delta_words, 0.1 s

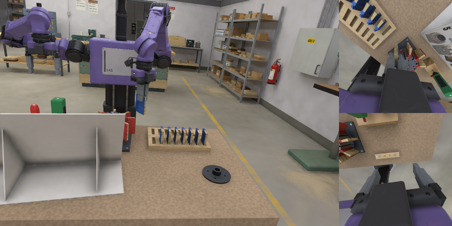R -522 226 952, 0 100 0, -98 0 -19, 94. L -87 282 886, 0 100 1, -71 1 -70, 11. Base. Camera 515, 4 36 93, 99 -10 0

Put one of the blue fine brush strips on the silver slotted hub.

R right 0 L left 40 down 5 near 7 ccw 24 close 11 B500500500
